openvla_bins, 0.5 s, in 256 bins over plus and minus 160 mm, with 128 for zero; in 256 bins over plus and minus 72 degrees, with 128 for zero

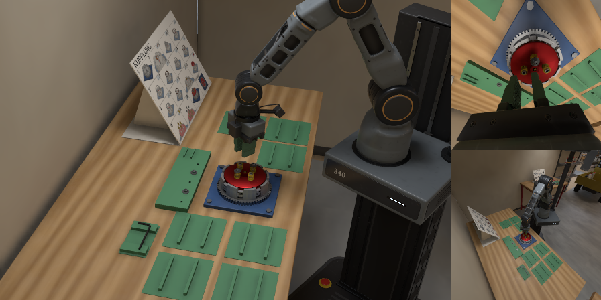R 52 -4 1708, -4 83 56, 60 47 -65, 22. Base. Camera 1088, 4 -83 -56

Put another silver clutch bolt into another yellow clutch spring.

80 131 147 131 42 69 60 128 128 128
